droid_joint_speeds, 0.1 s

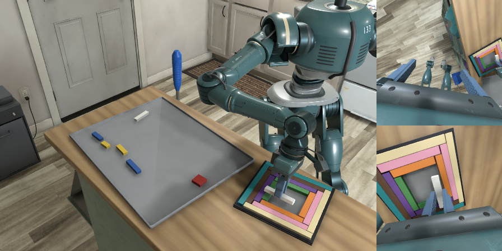R joints 66 56 -67 99 -114 93 -5, 498 -332 915, 14 -14 -98, 67 -71 20, 16. L joints 125 17 -105 71 -57 97 -128, 497 79 1182, 0 0 -100, 0 -100 0, 110. Torso joints 396. Base. Camera 1083 -678 1602, -80 12 -59, 15 99 0

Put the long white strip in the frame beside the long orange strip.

[0.02, -0.15, -0.07, -0.16, -0.12, -0.07, -0.18, 0.91, 0.00, 0.00, 0.00, -0.01, 0.00, 0.00, -0.01, 0.00, 0.000, 0.000, 0.000, 0.00]
